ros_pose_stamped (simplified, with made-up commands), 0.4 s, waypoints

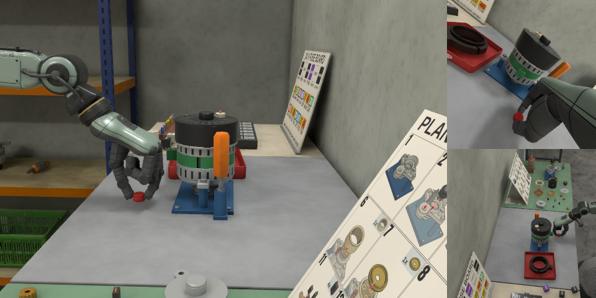R 461 -171 32, 0 0 -100, 88 -48 0, 8, tips 19 36 148, 21 74 150, 8 53 77, -13 51 69. Base. Camera 238 -950 323, 45 86 -25, 89 -46 2
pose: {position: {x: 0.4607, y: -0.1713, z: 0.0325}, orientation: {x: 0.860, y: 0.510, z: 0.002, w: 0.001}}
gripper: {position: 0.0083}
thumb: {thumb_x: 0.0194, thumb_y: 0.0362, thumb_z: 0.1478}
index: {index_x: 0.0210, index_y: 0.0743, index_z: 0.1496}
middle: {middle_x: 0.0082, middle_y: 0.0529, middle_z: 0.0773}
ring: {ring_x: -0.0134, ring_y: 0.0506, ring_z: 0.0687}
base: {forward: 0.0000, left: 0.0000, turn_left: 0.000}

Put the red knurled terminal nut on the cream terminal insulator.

pose: {position: {x: 0.4719, y: -0.1712, z: 0.1155}, orientation: {x: 0.860, y: 0.510, z: 0.002, w: 0.001}}
gripper: {position: 0.0000}
thumb: {thumb_x: 0.0198, thumb_y: 0.0434, thumb_z: 0.1463}
index: {index_x: 0.0220, index_y: 0.0681, index_z: 0.1485}
middle: {middle_x: 0.0082, middle_y: 0.0533, middle_z: 0.0761}
ring: {ring_x: -0.0134, ring_y: 0.0508, ring_z: 0.0680}
base: {forward: 0.0001, left: 0.0000, turn_left: 0.000}
